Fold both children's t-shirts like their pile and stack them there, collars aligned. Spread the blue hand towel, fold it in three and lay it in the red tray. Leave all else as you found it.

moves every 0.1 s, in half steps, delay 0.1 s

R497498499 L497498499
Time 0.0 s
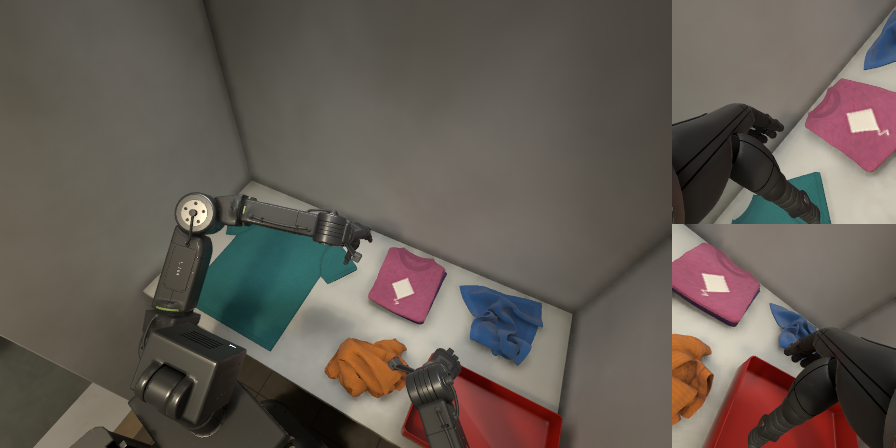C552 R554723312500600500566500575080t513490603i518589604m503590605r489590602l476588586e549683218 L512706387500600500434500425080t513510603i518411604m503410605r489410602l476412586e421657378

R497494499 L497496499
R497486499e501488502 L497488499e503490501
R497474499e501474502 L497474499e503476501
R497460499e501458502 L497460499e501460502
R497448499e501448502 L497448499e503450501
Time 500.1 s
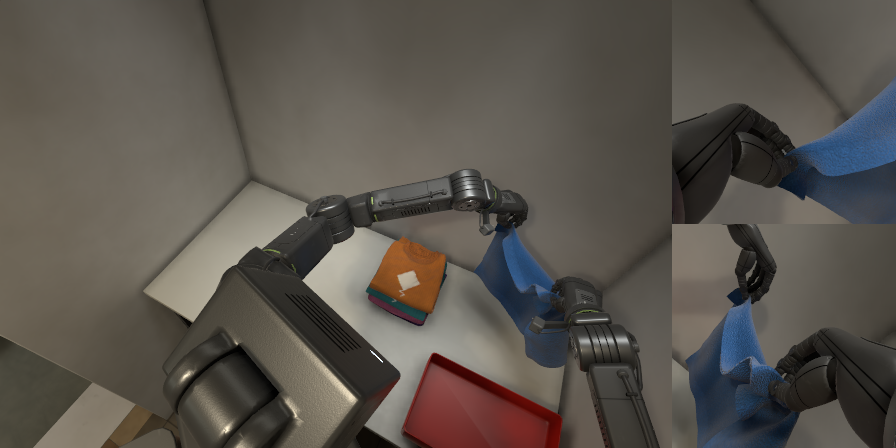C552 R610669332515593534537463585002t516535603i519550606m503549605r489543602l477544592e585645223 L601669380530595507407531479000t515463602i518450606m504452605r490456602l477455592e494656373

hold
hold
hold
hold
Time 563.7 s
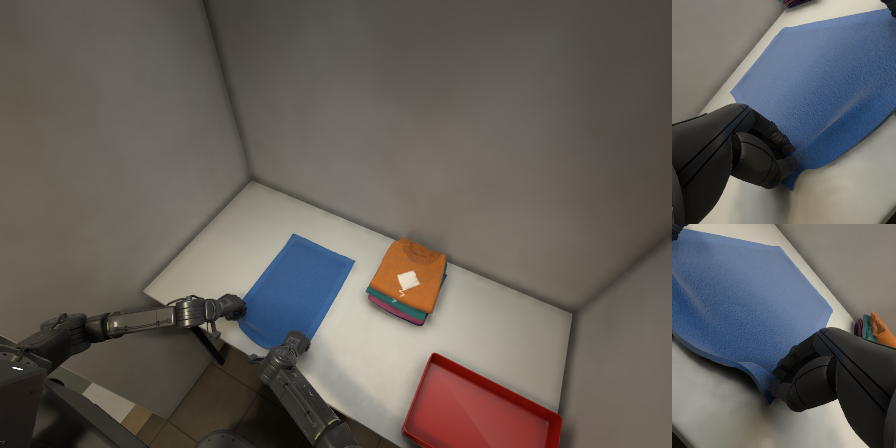C552 R466764339501600503530496595001t515536602i519550606m504549605r489543603l477545592e504707256 L420764365502600503435503424001t514464602i517450605m503452605r490456602l476454592e330716330

R510458515504500500500 L508458516503500498500
R512456523 L512456523
R516456530504500500500 L518456529503500498500
R520458535e509476525 L520458535
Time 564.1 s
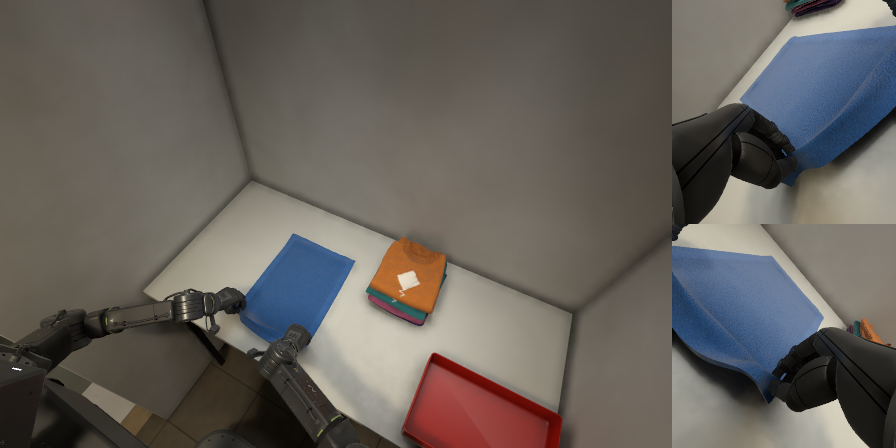C552 R467757342502600506530494595001t515536602i519550606m504549605r489543603l477545592e506704257 L422757368503600504435506425001t514464602i517450605m503452605r490456602l476454592e330715333

R523462540 L523462540
R526468545m500494497 L525468543
R528474549 L528474549e535482530
R529478550498500501500 L530478552498500501500e540482529
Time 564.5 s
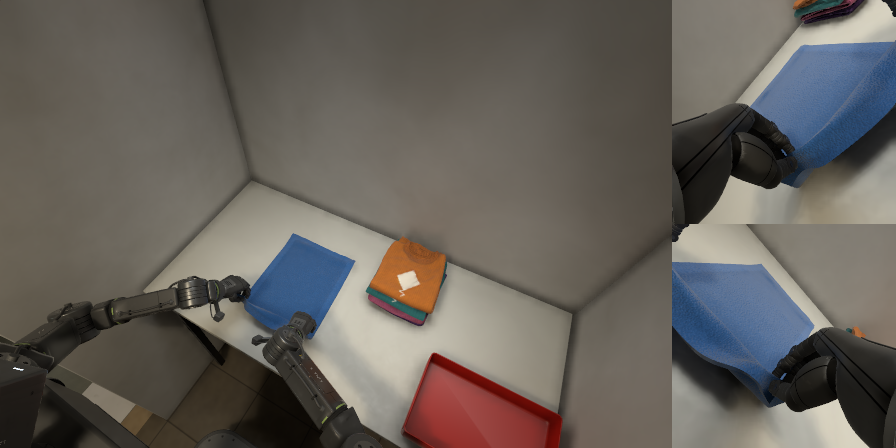C552 R471751349502600507530493595001t515536602i519550606m503549605r489543603l477545592e507700261 L426751375504600505435507425001t514464602i517450605m503452605r490456602l476454592e335713337

R530484552 L531484554
R528492553497500499500 L529492555498500501500
R530502552496500500500 L528502553498500501500
R529512555 L528512553497500502500
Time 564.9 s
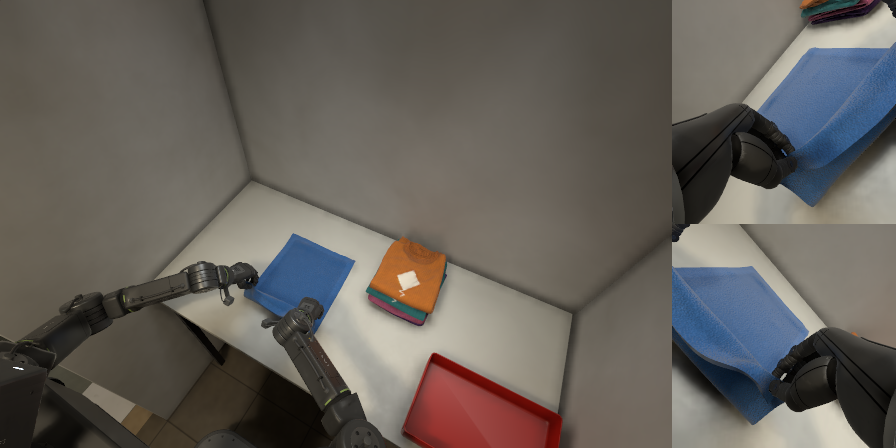C552 R476748358501600505530495595001t515536602i519550606m503549605r489543603l477545592e506698267 L431748384503600504435505425001t514464602i517450605m503452605r490456602l476454592e342710341

R529522550497500502500 L529522550497500502500
R526528545497500502500 L526526545498500504500
R523530540 L523530540498500504500
R520532535497500499500 L518532533r500501500
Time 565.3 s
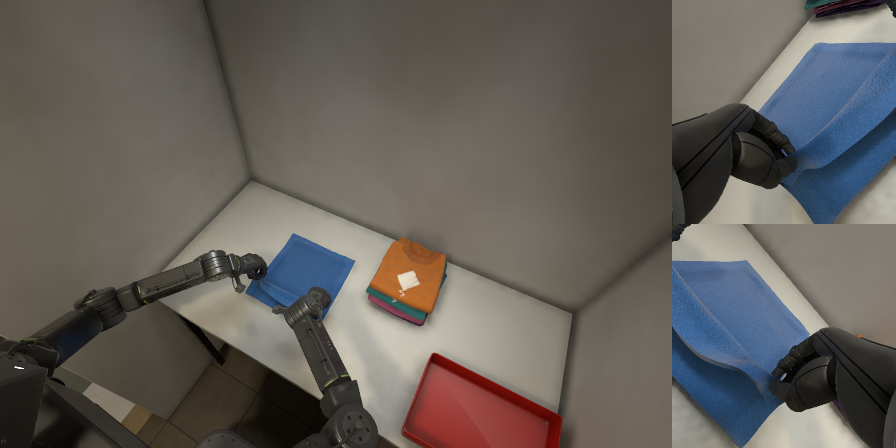C552 R481751367500600502529498596001t515536602i519550606m503549605r489543603l477545592e502697273 L436751393502600502434502425001t514464602i517450605m503452605r490456602l476454592e351709344

R517532527497500499500 L517534527498500501500
R514532522 L514532522
R508532516 L511530517
R507530512 L507530512
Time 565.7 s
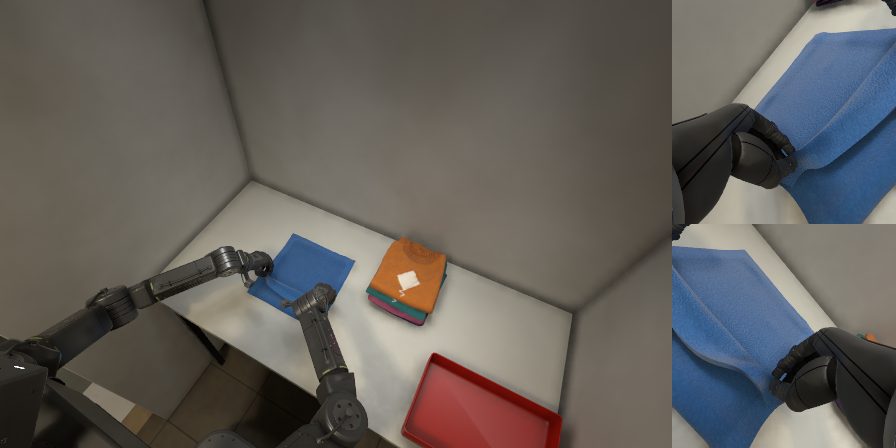C552 R484757373500600500529500596001t515536602i519550606m503549605r489543603l477545592e498698278 L439757399500600500434500425001t514464602i517450605m503452605r490456602l476454592e357709344

R505524508 L504526510
R503518505 L503518505
R501512502 L501510502
hold
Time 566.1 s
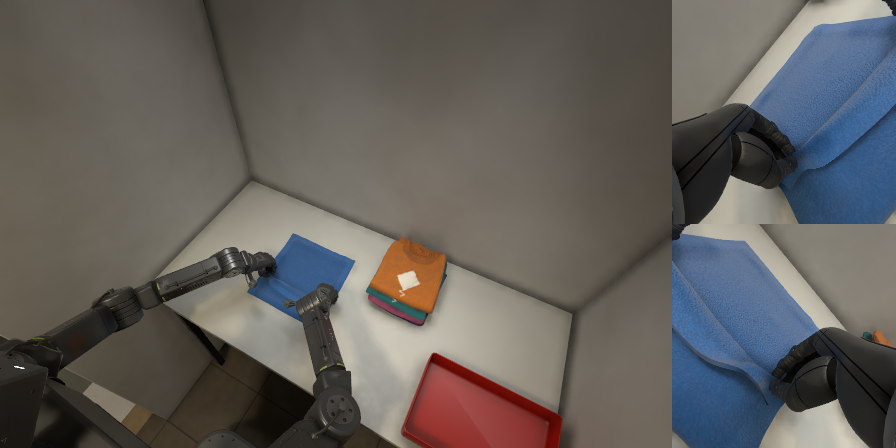C552 R486762375500600500529500596001t515536602i519550606m503549605r489543603l477545592e494699280 L440762401500600500434500425001t514464602i517450605m503452605r490456602l476454592e361709344

hold
hold
R501498502 L500500500
R502498503t500514494i498488496m500495498 L502500503t501486494i500512496
R503498505t499510496i499490496m500496498 L504498507t501489495i500511496m500504498
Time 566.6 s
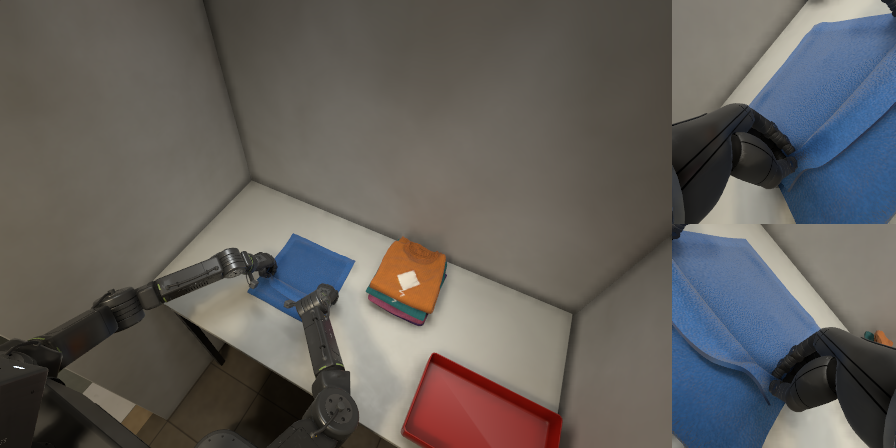C552 R486763375500600500529500596001t515536602i519550606m503549605r489543603l477545592e494700281 L440763401500600500434500425001t514464602i517450605m503452605r490456602l476454592e361709344

R503498505t499508497i499491497m500496499 Lt500490496i499510496
R503496505t499504498i500494497m501498499r500502500l499502500 L503496505t500494498i499507497m500502499r500497500l500498500
R502496503t498498501i500498499m501501500r500506500l500504500 L502496503t499503501i499502499m500499500r500494500l500494500
R502496503t498488502i500507500m500508500r500513500l500513500 L503496505t499514502i500494500m500491501r500486500l500488500
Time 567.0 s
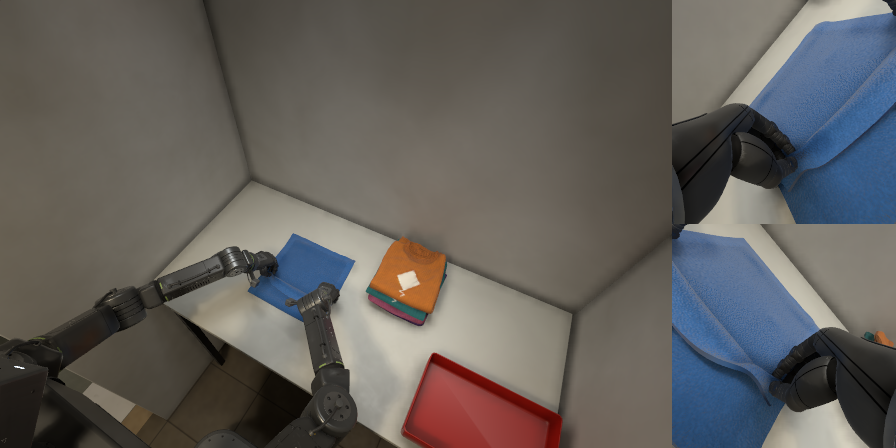C552 R487763376500600500529500596002t515535603i518550606m503549605r489544603l477546592e493699282 L441763402500600500434500425001t514464602i517449605m503452605r490456602l476454592e363709344

R503498505t498492502i500503500m500503500r500507500l500505499 L503498505t499510502i500498500m500496500r500493500l500494500
R505498508t498488501i500508500m500507500r500508500l500508500 L504498507t499513501i500493500m500492500r500492500l500492500
R506498510t499489500i500509500m500508500r500509500l501509500 L506498510t500510501i500492500m500492500r500492500l500491500
R508498514t500492500m500508500l500509500 L508498514
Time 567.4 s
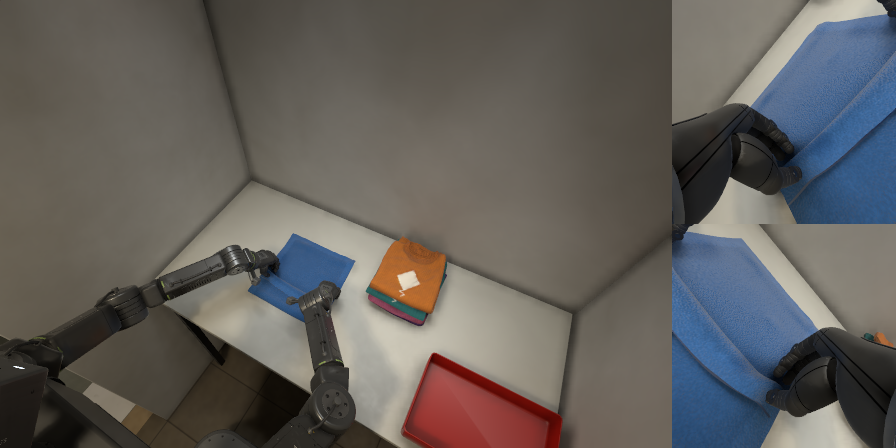C552 R487763378500600500529500596017t513525605i518554605m503554605r489554603l477554592e492699283 L442763404500600500434500425018t513476604i517446605m503445605r490445602l476444592e364708344

R510498515i500504500l500506500 L511498517t500504500l501495500
R513500520 L511500521
R515500524500500500500l500501500 L513500525
R512500523 L514500522
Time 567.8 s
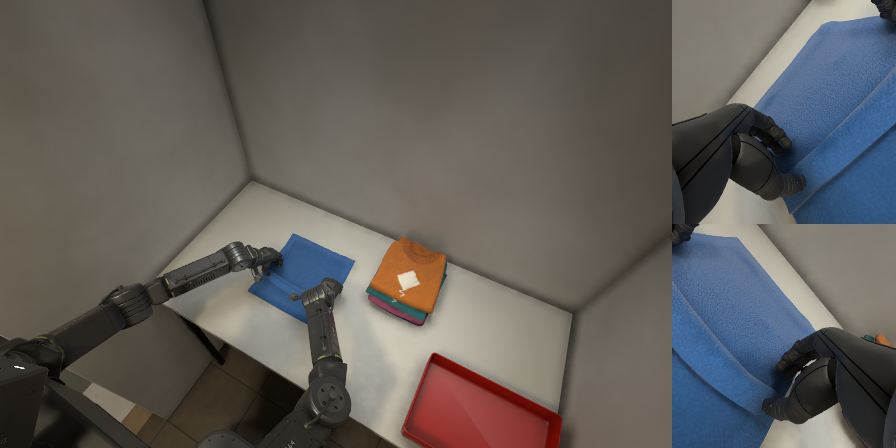C552 R489763381500600500529500596032t513517605i518562605m503562605r489562603l477564592e490698286 L444763407500600500434500425032t513483604i517438605m503438605r490438602l477436592e368706345

R509500518 L512500519
R505500508 L506498510
L500498504501500502500
L499498498
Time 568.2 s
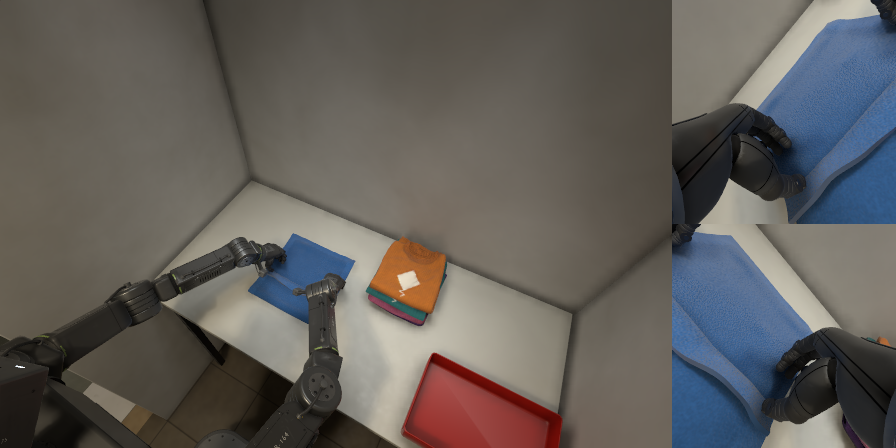C552 R491763385500600500529500596033t513517605i518562605m503562605r489562603l477564592e485696290 L446763411500600500434500425032t513483604i517438605m503438605r490438602l477436592e374704346

hold
hold
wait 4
R500498500502500499500 L500498500502500499500
R502500503504500500500 L502498503502500496500
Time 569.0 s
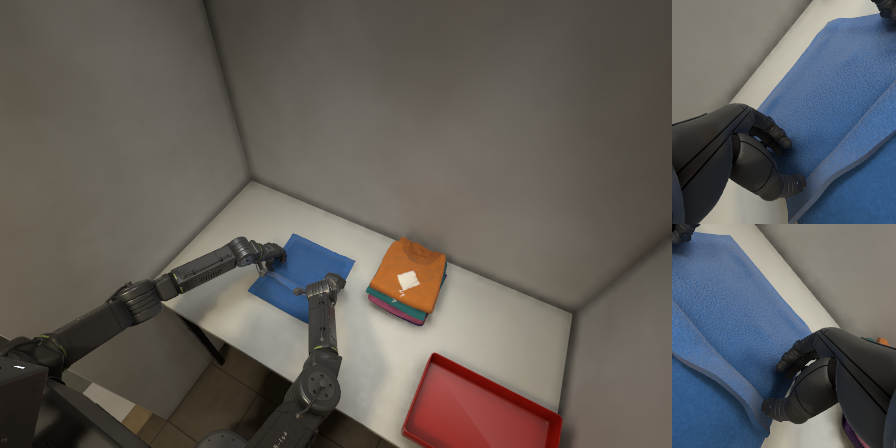C552 R491763385500600500529500596033t513517605i518562605m503562605r489562603l477564592e485696290 L446763411500600500434500425032t513483604i517438605m503438605r490438602l477436592e374703346

R504498507508500497500 L505498508506500494500
R504496507512500497500 L505496508509500492500
R506486506514500496500 L504486507513500490500
R504476502516500495500e521496489 L502476503513500490500
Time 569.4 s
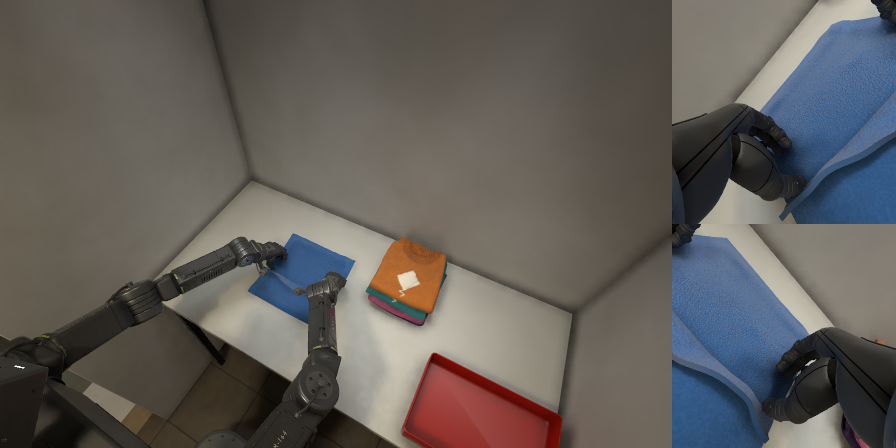C552 R492763387501600504529496596033t513517605i518562605m503562605r489562603l477564592e484697290 L447763412503600503434504425032t513483604i517438605m503438605r490438602l477436592e375703345

R502468499514500496500 L500470500511500491500
R501470497511500495500 L499470498509500492500
R500478496 L499478498
R498488497
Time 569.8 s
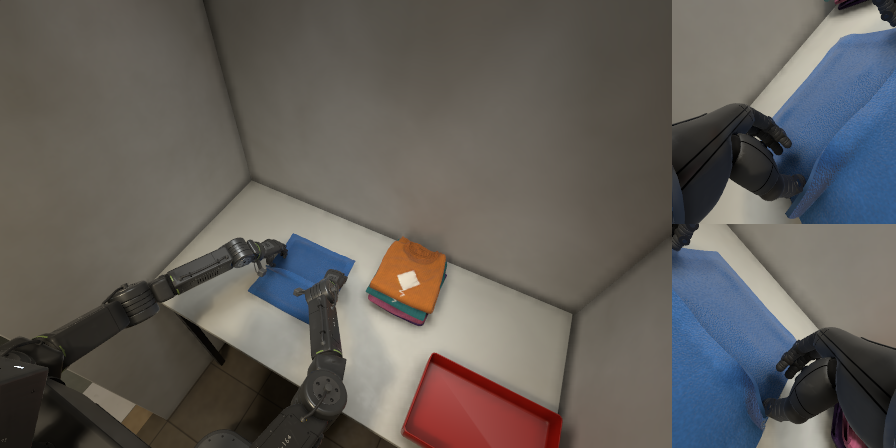C552 R493759387504599512529487595033t513517605i518562605m503562605r489562603l477564592e489696288 L447759414508599510435513425032t513483604i517438605m503438605r490438602l477436592e371705345

hold
L498498497
hold
L498498497
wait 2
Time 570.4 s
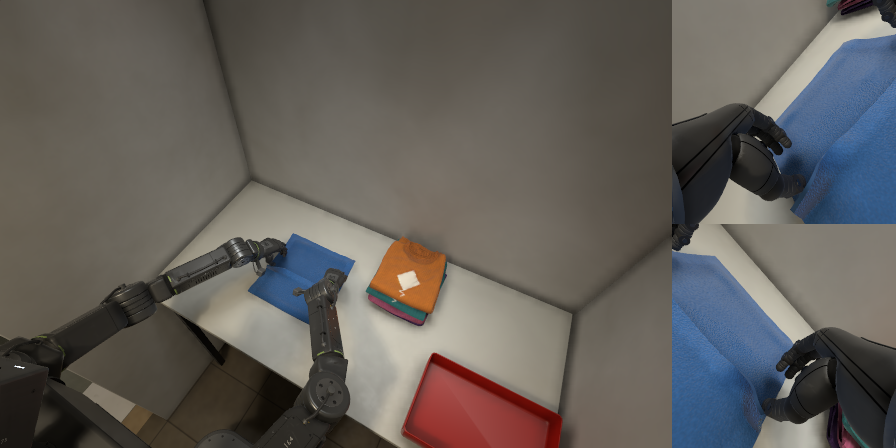C552 R493758387504599513529486595033t513517605i518562605m503562605r489562603l477564592e490696287 L447758414509599511435514425032t513483604i517438605m503438605r490438602l477436592e370705345

B507500500
B518500500
B529500500
B538501501
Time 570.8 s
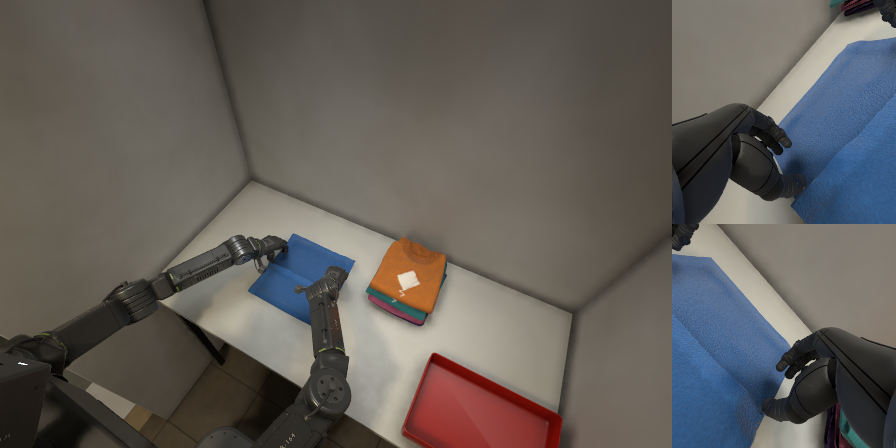C552 R494757391505599514529486595033t513517605i518562605m503562605r489562603l477564592e491696290 L449757417509599511435515425032t513483604i517438605m503438605r490438602l477436592e371705348

B543501501
B544501500
B539500500
B532500500
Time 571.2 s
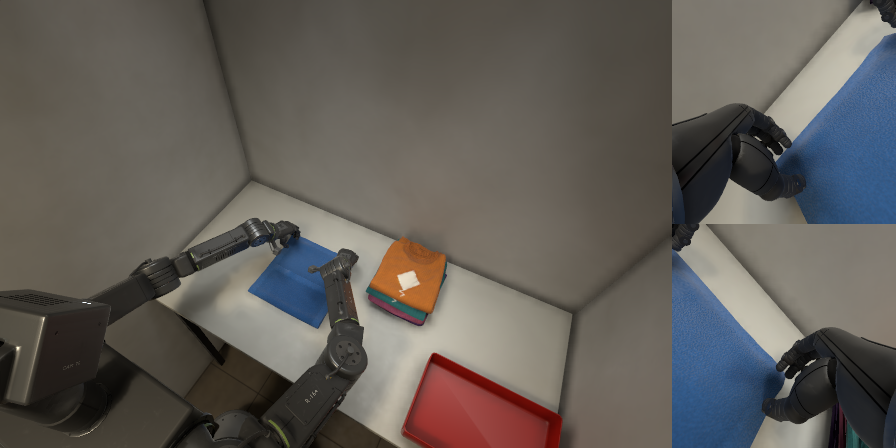C552 R503758408504599513529486595033t513517605i518562605m503562605r489562603l477564592e499696305 L458758434509599510435514425032t513483604i517438605m503438605r490438602l477436592e379705363

B521500500
hold
hold
hold
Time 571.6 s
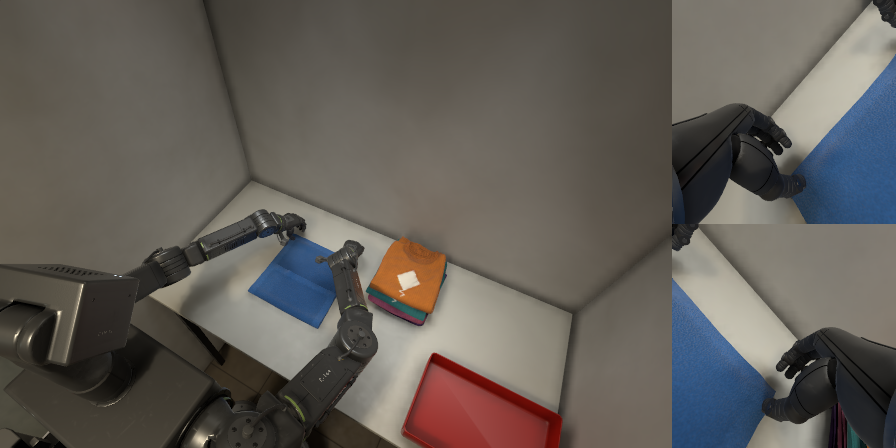C552 R507758415504599513529487595033t513517605i518562605m503562605r489562603l477564592e505696313 L462758441509599510435514425032t513483604i517438605m503438605r490438602l477436592e383706372

hold
hold
hold
hold
